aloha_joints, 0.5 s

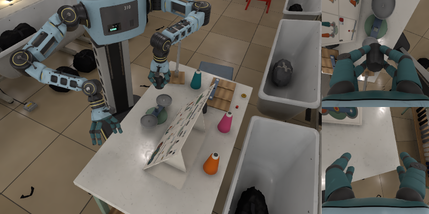R joints 42 64 -62 115 30 -62 120, 542 -287 131, 64 -7 -77, 34 -87 36, 106, tips 18 -61 131, 19 61 131, -19 61 131, -19 -61 131. L joints 93 25 -94 101 93 -87 125, 432 39 220, -1 1 -100, -65 -76 0, 18, tips 19 16 130, 19 -18 131, -19 -18 131, -19 16 131. Torso joints 677. Base. Camera 1119 -397 942, -56 37 -74, 52 85 3
[1.622, 0.435, -1.639, 1.760, 1.617, -1.526, 2.184, 0.16, 0.019, 0.016, 0.130, 0.019, -0.018, 0.131, -0.019, -0.018, 0.131, -0.019, 0.016, 0.131, 0.733, 1.121, -1.083, 1.999, 0.525, -1.078, 2.094, 0.95, 0.018, -0.061, 0.131, 0.019, 0.061, 0.131, -0.019, 0.061, 0.131, -0.019, -0.061, 0.131, 0.677, 0.000, 0.000, 0.000]

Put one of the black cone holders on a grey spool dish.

[1.466, 0.063, -1.692, 1.220, 1.514, -1.409, 1.756, 0.03, 0.019, 0.008, 0.127, 0.019, -0.003, 0.125, -0.019, -0.002, 0.125, -0.019, 0.000, 0.125, 0.733, 1.122, -1.083, 2.001, 0.524, -1.077, 2.095, 0.95, 0.018, -0.061, 0.131, 0.019, 0.061, 0.131, -0.019, 0.061, 0.131, -0.019, -0.061, 0.131, 0.677, 0.000, 0.000, 0.000]
